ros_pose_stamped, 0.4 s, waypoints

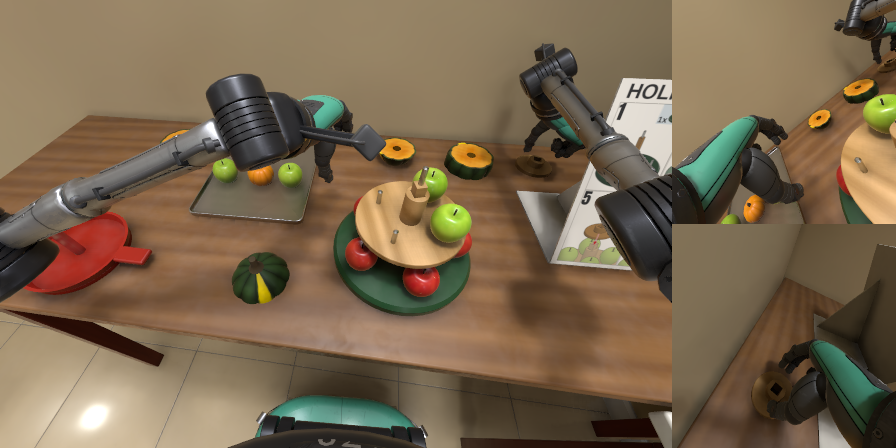R 690 -445 54, 25 -8 -96, -17 -98 4, 50, tips 15 14 125, 23 79 125, 7 79 125, -10 40 66, -21 39 59. L 497 34 163, 34 -13 -93, -90 22 -37, 70, tips 15 -4 124, 24 -89 125, 6 -89 126, -10 -40 66, -21 -39 59. Base. Head 4 44. Camera 134 5 432, 62 5 -78, 7 -100 -1
right_pose: {position: {x: 0.6896, y: -0.4450, z: 0.0540}, orientation: {x: 0.988, y: -0.081, z: 0.129, w: 0.032}}
right_gripper: {position: 0.0504}
right_thumb: {thumb_x: 0.0153, thumb_y: 0.0138, thumb_z: 0.1246}
right_index: {index_x: 0.0234, index_y: 0.0795, index_z: 0.1255}
right_middle: {middle_x: 0.0067, middle_y: 0.0789, middle_z: 0.1254}
right_ring: {ring_x: -0.0100, ring_y: 0.0403, ring_z: 0.0658}
right_little: {little_x: -0.0213, little_y: 0.0392, little_z: 0.0595}
left_pose: {position: {x: 0.4972, y: 0.0336, z: 0.1629}, orientation: {x: -0.603, y: 0.776, z: -0.160, w: 0.097}}
left_gripper: {position: 0.0697}
left_thumb: {thumb_x: 0.0151, thumb_y: -0.0044, thumb_z: 0.1244}
left_index: {index_x: 0.0239, index_y: -0.0892, index_z: 0.1254}
left_middle: {middle_x: 0.0063, middle_y: -0.0889, middle_z: 0.1257}
left_ring: {ring_x: -0.0101, ring_y: -0.0403, ring_z: 0.0657}
left_little: {little_x: -0.0211, little_y: -0.0394, little_z: 0.0594}
base: {forward: 0.0000, left: 0.0000, turn_left: 0.000}
head: {pan: 0.069, tilt: 0.774}

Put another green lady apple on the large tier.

right_pose: {position: {x: 0.6897, y: -0.4449, z: 0.0540}, orientation: {x: 0.988, y: -0.081, z: 0.129, w: 0.032}}
right_index: {index_x: 0.0234, index_y: 0.0796, index_z: 0.1255}
right_ring: {ring_x: -0.0101, ring_y: 0.0401, ring_z: 0.0650}
right_little: {little_x: -0.0210, little_y: 0.0393, little_z: 0.0595}
left_pose: {position: {x: 0.5535, y: 0.1084, z: 0.1114}, orientation: {x: -0.779, y: 0.598, z: -0.177, w: 0.064}}
left_gripper: {position: 0.0698}
left_thumb: {thumb_x: 0.0152, thumb_y: -0.0043, thumb_z: 0.1244}
left_index: {index_x: 0.0239, index_y: -0.0894, index_z: 0.1254}
left_middle: {middle_x: 0.0063, middle_y: -0.0890, middle_z: 0.1257}
left_ring: {ring_x: -0.0102, ring_y: -0.0403, ring_z: 0.0653}
left_little: {little_x: -0.0214, little_y: -0.0394, little_z: 0.0587}
base: {forward: -0.0001, left: 0.0000, turn_left: 0.000}
